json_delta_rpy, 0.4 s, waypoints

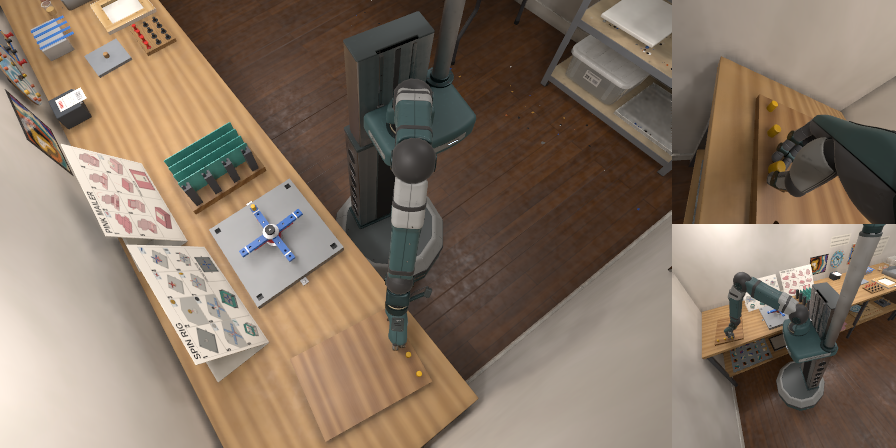R 578 -288 836, 0 0 -100, 86 -51 0, 11, tips 15 30 125, 24 58 125, 7 56 126. Base. Camera 728 -453 2100, -41 10 -90, 40 91 -8

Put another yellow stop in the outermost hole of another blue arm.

{"arm": {"position": {"x": 0.1, "y": 0.0, "z": 28.5}, "grip": 0.00, "thumb": {"thumb_x": 1.2, "thumb_y": 18.5, "thumb_z": -5.5}, "index": {"index_x": -2.0, "index_y": -9.8, "index_z": -2.5}, "middle": {"middle_x": -1.2, "middle_y": -5.7, "middle_z": -3.6}}}
